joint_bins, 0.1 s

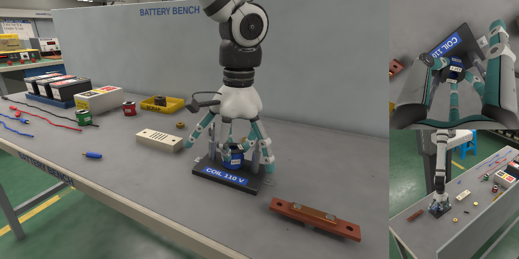R joints 44 55 85 0 40 -48, 495 -414 877, 0 0 -100, 100 7 0, 42, tips 0 -28 146, 97 -31 142, 17 24 146, -17 24 146, -89 -29 145. Torso joints 776. Base. Camera 95 -588 1128, 74 52 -42, 57 -82 -1

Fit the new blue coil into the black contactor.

128 128 128 128 128 128 69 128 126 128 128 128 128 129 130 128 127 130 128 128 128 128 128 128 128 128
